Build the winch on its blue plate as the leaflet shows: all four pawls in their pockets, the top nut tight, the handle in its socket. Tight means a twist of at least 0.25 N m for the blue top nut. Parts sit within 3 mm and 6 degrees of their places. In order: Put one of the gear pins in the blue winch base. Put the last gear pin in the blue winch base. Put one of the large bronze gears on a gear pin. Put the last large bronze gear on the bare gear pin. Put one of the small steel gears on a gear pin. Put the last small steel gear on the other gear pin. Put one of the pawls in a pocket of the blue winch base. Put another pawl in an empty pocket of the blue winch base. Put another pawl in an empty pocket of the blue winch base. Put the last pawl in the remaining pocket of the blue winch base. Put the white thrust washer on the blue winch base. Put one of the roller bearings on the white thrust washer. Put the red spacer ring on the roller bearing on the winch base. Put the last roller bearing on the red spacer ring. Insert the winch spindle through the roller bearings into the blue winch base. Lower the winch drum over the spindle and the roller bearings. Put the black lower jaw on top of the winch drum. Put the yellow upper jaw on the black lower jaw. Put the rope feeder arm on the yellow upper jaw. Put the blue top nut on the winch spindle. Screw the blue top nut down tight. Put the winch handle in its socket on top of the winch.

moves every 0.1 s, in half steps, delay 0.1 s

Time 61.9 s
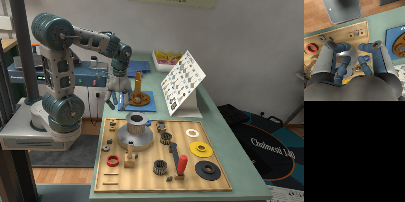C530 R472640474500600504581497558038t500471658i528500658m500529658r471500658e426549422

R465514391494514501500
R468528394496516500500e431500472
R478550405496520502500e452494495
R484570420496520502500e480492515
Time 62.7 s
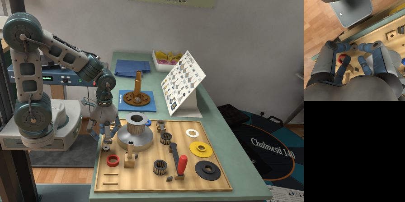C530 R463661439499600500593501537038t500471658i528500658m500529658r471500658e414549418

R506526504
hold
hold
hold
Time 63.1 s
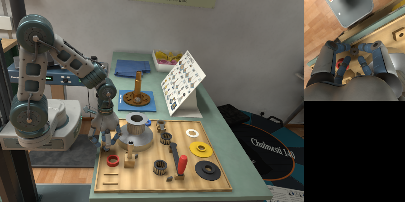C530 R464666439500600500594500534038t500471658i528500658m500529658r471500658e417550419

R500500500
R500506500
R502518499
R502526499e516510511
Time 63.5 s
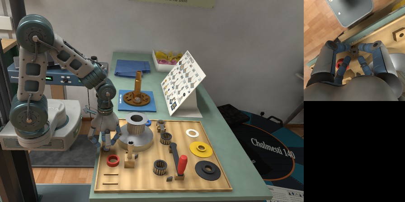C530 R464667439500600500594500534038t500471658i528500658m500529658r471500658e418550420

R502524499e511510510
R498514501
R500506500
hold
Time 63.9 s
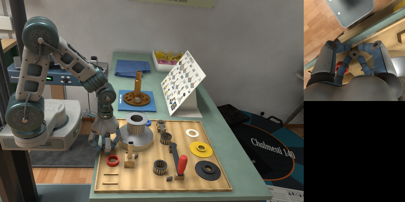C530 R464671439500600500594500534038t500471658i528500658m500529658r471500658e420552421

hold
Rt500501500i494500500m500494500r505500500
hold
Ri494500500m500494500r505500500
Ri494500500m500493500r506500500
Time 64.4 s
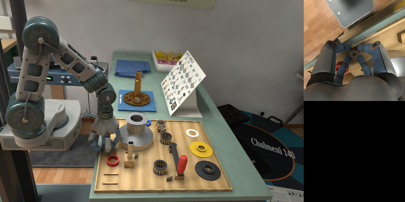C530 R464671439500600500594500534035t500471658i525500658m500525658r474500658e420552421

Rt500503499i496500498m500496498r503500498
Rt500507497i491500495m500491495r509500495
Rt500511495i485500492m500484492r515500492
Rt500513495i481500491m500481491r519500491
Ri482500491m500482491
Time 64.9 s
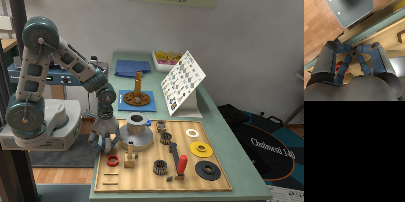C530 R464671439500600500594500534027t500476656i522500657m500522657r476500657e420552421

hold
Rt500509496m500482491
hold
hold
R498480505
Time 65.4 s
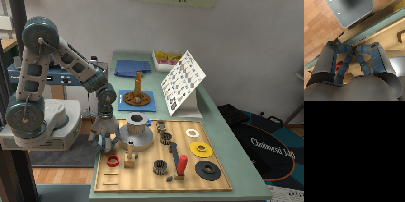C530 R464671439500600500594500534027t500476656i522500657m500522657r476500657e420552421

R496460515
R488450542500496500500
R480456570500494500500
R476466594500492500500
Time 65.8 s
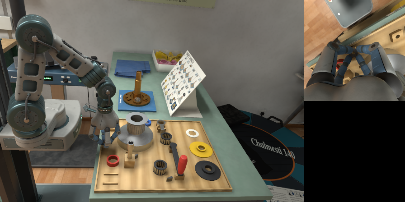C530 R463663445500600500593500536019t500481654i522500657m500519656r476500657e414550420

R472476606501492502500
R475484612501492502500
R482488613501492502500e552500534
R489490614500490500500e568500544
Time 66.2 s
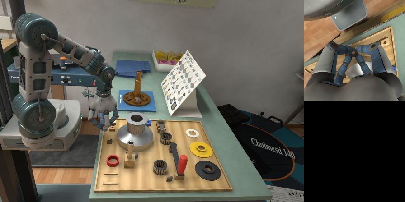C530 R458658463500600500592500540019t500481654i522500657m500519656r476500657e417550423

R496490615500490500500e571500556
R499490616500492500500
R501490616500492500500
R504490614498492501500
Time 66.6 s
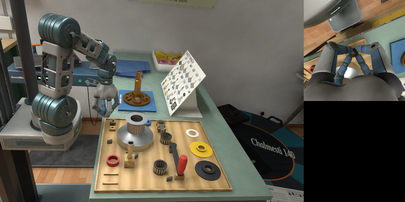C530 R457656490500600499589500546019t500481654i522500657m500519656r476500657e433551439

R507490615498490501500
R510490616500490500500
R511490615500492500500
R513490614499492498500
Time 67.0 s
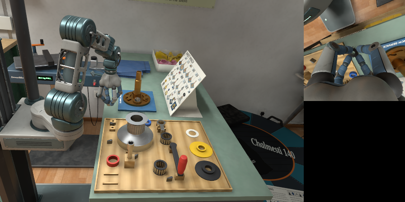C530 R458654511500600497586502551019t500481654i522500657m500519656r476500657e440554453

R516490615499492498500
R516490615499492498500
R517490613500492500500
R518492615500490500500e521542593
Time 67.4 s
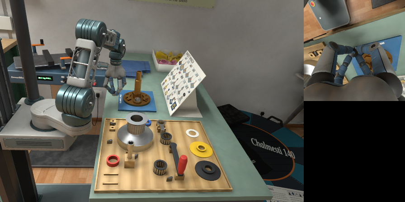C530 R462652538500600495583503556019t500481654i522500657m500519656r476500657e448561478

R521492613497490499500
R525492611497490499500
R529494612497488499500
R540496605497486499500
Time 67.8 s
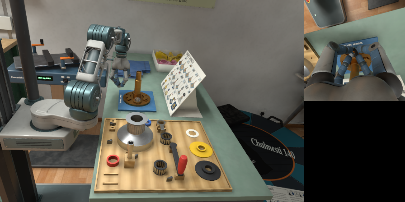C530 R467650561500600493578504562019t500481654i522500657m500519656r476500657e452571500

R552500593496484500500
R563506560494484501500
R571512521493484499500
R570514476493484499500
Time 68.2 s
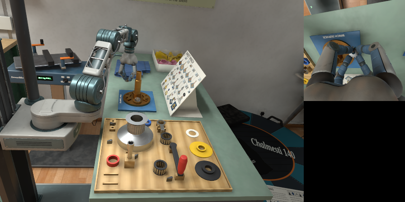C530 R478651577500599488571508570019t500481654i522500657m500519656r476500657e456578518

R564516448495486498500
R549514441495490498500
R530510454
R514506476497498499500
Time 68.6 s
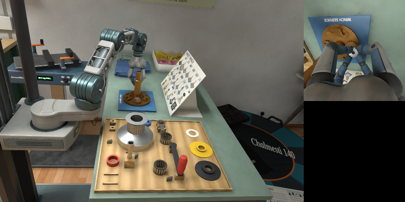C530 R490654568501599485564511576019t500481654i522500657m500519656r476500657e460576514

hold
hold
hold
hold
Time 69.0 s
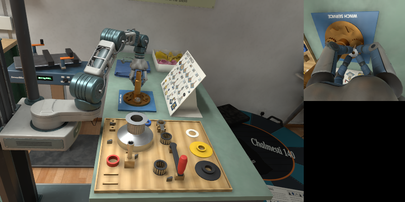C530 R491654566501599484564512576019t500481654i522500657m500519656r476500657e460575514

R491494519502500504500
R479490537505500507500
R463494545506500508500
R451500537506500508500e507526501
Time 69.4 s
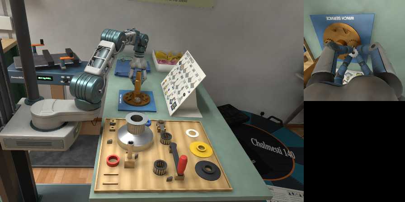C530 R488653572499599486564512576019t500481654i522500657m500519656r476500657e460578516

R442510523506500508500
R439522511504502509500
R443536503503502507500
R451546502502500505500
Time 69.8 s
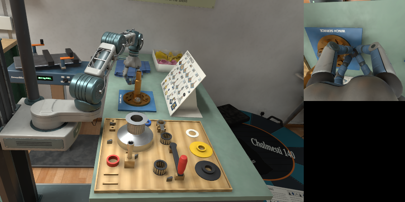C530 R478655576494599488563513576019t500481654i522500657m500519656r476500657e460580516

R467548499
R482544499502500504500
R494534501
R498524501t500503499i487500494m500489495r514500494
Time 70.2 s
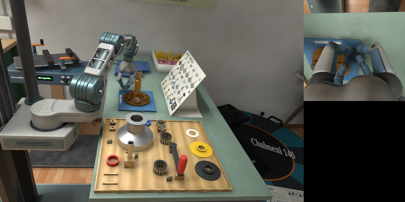C530 R470665576492599489563514576019t500481654i522500657m500519656r476500657e458581516

R500512500t500501499i495500498m500496498r505500498
Rt500499500i501500500m500501500r499500500
Rt500497500i503500500m500503500r497500500
R499500498
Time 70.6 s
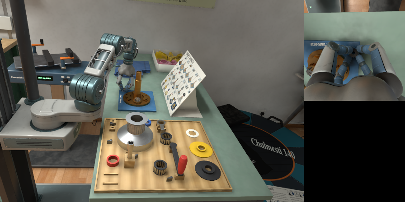C530 R470668576491599489563514576020t500481654i523500657m500520656r475500657e459582517

hold
Rt500498502i504500500m500505501r498500500
Rt500496502m500505501
Rt500495503m500505501
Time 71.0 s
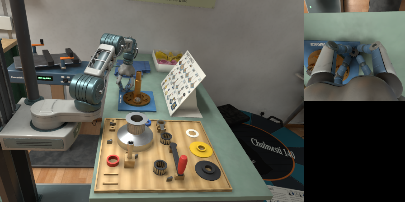C530 R470668576491599489563514576026t500478654i525500657m500523656r473500657e459582517

Rt500496502
Rt500497501i501500500
hold
R500500500502500499500m500501500
R499502498507500495500
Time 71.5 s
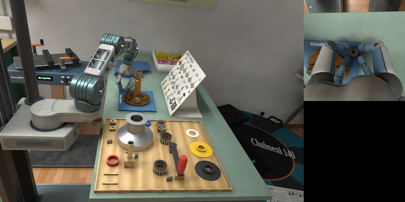C530 R470668576491599489563514576036t500472657i528500657m500528657r472500657e459582517

R498504495509500492500
R497504493513502490500
R498502495511502491500
R498502496509500492500
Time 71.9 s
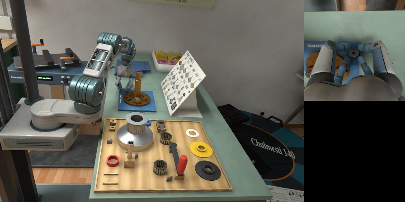C530 R469669576497600497564505577037t500472657i528500657m500528657r472500657e456580513

R499502498
R499500498503500497500
hold
hold
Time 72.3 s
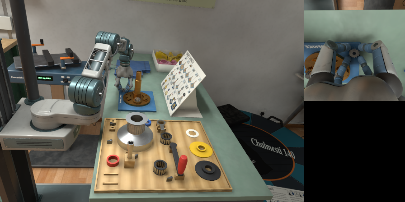C530 R469669575500600500564500577037t500472657i528500657m500528657r472500657e454578509

hold
Rt500504500i495500500m500496500r505500500
hold
Ri495500500m500496500
Rt500504500i495500500m500496500r505500500
Rt500499500i500500499m500496500r501500500
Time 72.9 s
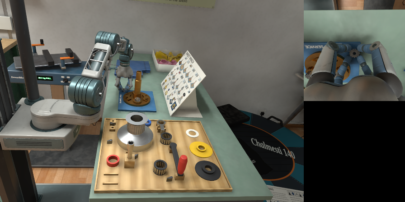C530 R469669575500600500564500577030t500475657i524500658m500525657r476500658e454578509

Rt500499500i499500499m500499500
Rt500504498i492500496m500493497r508500496
Rt500510496i484500493m500487493r515500493
Rt500513495i480500491m500482491r519500491
Rt500511495
hold
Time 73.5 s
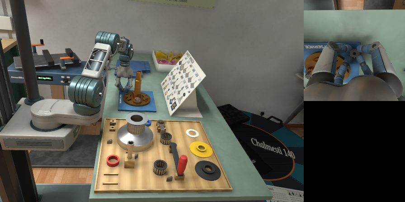C530 R469669575500600500564500577027t500477657i523500657m500522657r477500657e454578509

Rr518500491
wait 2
R502482499
R507464501
R527450506498500501500e512498501
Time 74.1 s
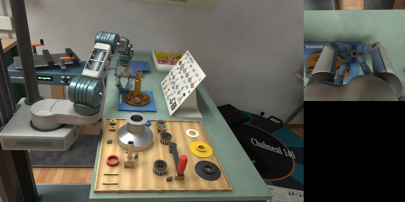C530 R469668575500600500564500577026t500477657i523500657m500522657r477500657e454578509

R551448506494500501500
R571454497491500500500
R575460487488500499500
R568470470486500498500
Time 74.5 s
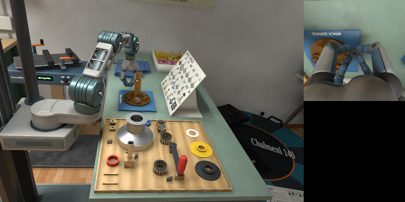C530 R481657575500600496564503577026t500477657i523500657m500522657r478500657e459578511

R553480461484498498500
R532492459486498498500
R516500467488500499500
R506504480
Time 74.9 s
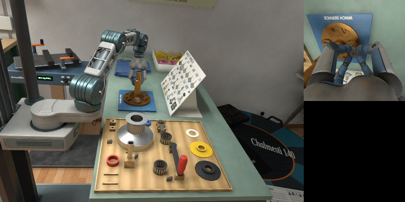C530 R490654568501599486564510577026t500477657i523500657m500522657r478500657e461576512

R501502493497500497500
hold
hold
hold
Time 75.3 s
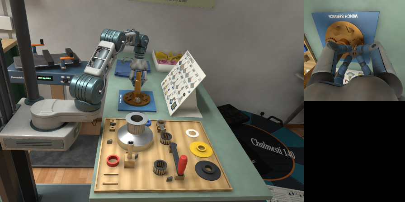C530 R491654566502599484564511576026t500477657i523500657m500522657r478500657e460576513

R498510501
R496522502
R497524499
R499518498
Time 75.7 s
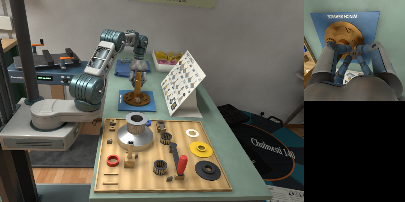C530 R490657566502599484564511576026t500477657i523500657m500522657r478500657e460577513

R500514500
R500516500
R500518500
R500518500
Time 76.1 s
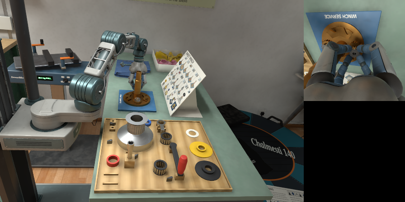C530 R490661566502599484564511576026t500477657i523500657m500522657r478500657e461579513

R500512500i481501491m500484492r518501491
hold
hold
Rt500508497i486501494m500488495r514501494
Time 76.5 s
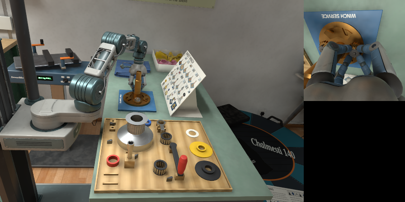C530 R490663566502599484564511576026t500477657i523500657m500522657r478500657e461579514

Rt500503499i495500498m500496498r505500498
Rt500499500i501500500m500501500r499500500
Rt500497500i503500500m500503500r497500500
Ri503500500m500503500r497500500
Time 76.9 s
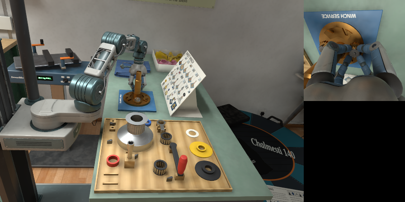C530 R490663566502599484564511576030t500475657i525500657m500524657r476500658e461579513

hold
Rt500499500i502500500m500502500r497500500
Rt500498500i502500500m500502500
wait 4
R494478507t500504500i496500500m500496500r505500500
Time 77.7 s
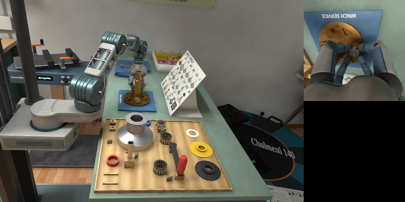C530 R490663566502599484564511576037t500472657i528500657m500528657r472500657e461579513

R485458515t500509500
R457454532503502501500t500504500i496500500r505500500
R430464544504502500500t500504500i496500500m500496500r505500500
R418476538506502499500t500502500i496500500m500496500r504500500e467502506
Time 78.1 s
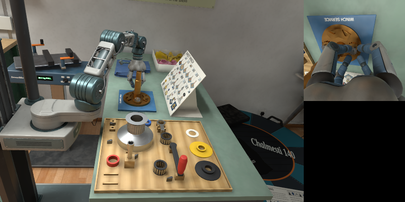C530 R485655571501599485565510576027t500478657i524500657m500524657r477500657e457577515

R424484516506502499500i496500500
R439488470507504501500t500501500i498500499r503500499
R447486429507504501500t500505498i492500496m500493497r509500496
R460486400507504501500t500501500i497500499m500498499r503500499
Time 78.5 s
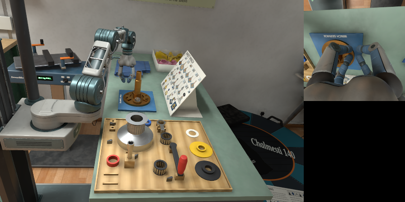C530 R470652571502599490566507575021t500480657i520500657m500521657r481500657e451573506

R471488388506504504500t500504498i493500497m500493497r507500497
R481492382504504505500t500506497i489500495m500489495r510500495
R484492380503504503500t500499501i502500501m500501501r499500501
R489492380503504501500t500501500i499500500m500499500r501500500
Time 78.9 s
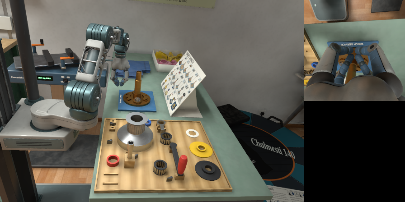C530 R464650551501600494568504573010t500484655i513500654m500514654r488500654e449565487

R491494381503504501500t500495503i508500504m500507504r491500504
R493500381503502503500r493500503
R495504380503502503500i505500503
R498510381503504501500
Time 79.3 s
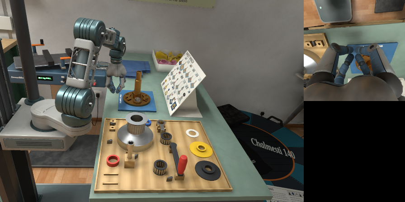C530 R462649524501600498569501572018t500481657i518500656m500518657r482500657e443555459

R499516383501504502500
R502526385501504502500e465488419
R504532391
R507540401501502502500
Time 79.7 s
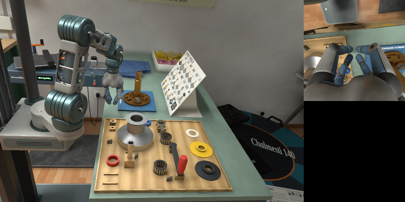C530 R462654500500600500571500570019t500481657i520500658m500519657r481500657e436552442

R511546416501502502500
R512542438500504500500
R507532457
R504518479
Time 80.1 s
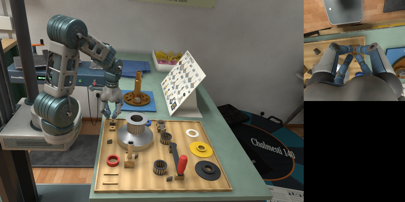C530 R464662484500600500573500569019t500481657i520500658m500519657r481500657e434551437

hold
hold
hold
hold
hold
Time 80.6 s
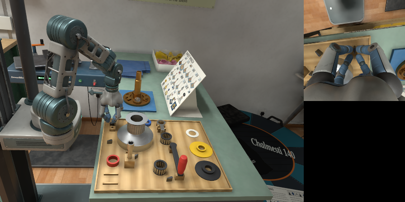C530 R464664482500600500573500569019t500481657i520500658m500519657r481500657e434551437

R501508502500506500500
R503516501500510500500
R503520501500508500500
R500518500500504500500
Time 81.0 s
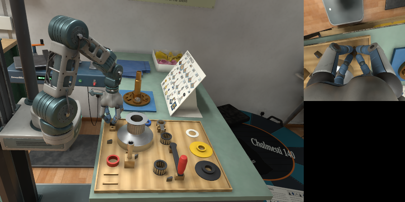C530 R464666483500600500576500565019t500481657i520500658m500519657r481500657e435552438

hold
hold
R500500500
Rt500505500i495500500m500495500r505500500
hold
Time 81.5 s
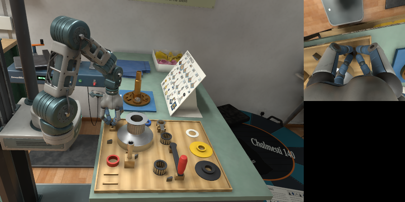C530 R464668483500600500576500565018t500482658i519500658m500519658r481500658e436552439

Rt500505500i495500500m500495500r505500500
hold
Rt500503499i495500498m500495498r505500498
Rt500502500i497500500m500497500r503500500
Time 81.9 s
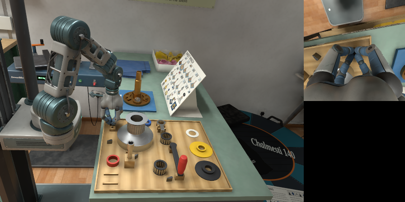C530 R464668483500600500576500565009t500486658i514500658m500514658r486500658e436552439

Rt500503499i495500498m500496498r504500498
Rm500496498r504500498
Rt500503499i495500498
Rt500502499i497500499m500498499r502500499
